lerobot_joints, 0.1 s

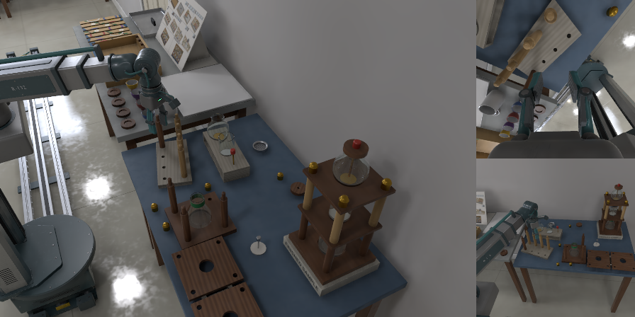R joints 29 99 52 60 0 -99 31, 546 -273 215, 0 0 -100, -87 -50 0, 42. Torso joints 587. Camera 297 -1339 1011, 34 66 -67, 89 -46 -1
{"j1.pos": 28.7, "j2.pos": 98.6, "j3.pos": 52.4, "j4.pos": 60.2, "j5.pos": -0.2, "j6.pos": -98.7, "j7.pos": 31.3, "grip.pos": 43, "t1.pos": 587.2}

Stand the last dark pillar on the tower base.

{"j1.pos": 22.2, "j2.pos": 98.7, "j3.pos": 46.2, "j4.pos": 53.9, "j5.pos": 0.2, "j6.pos": -98.9, "j7.pos": 37.8, "grip.pos": 43, "t1.pos": 587.2}
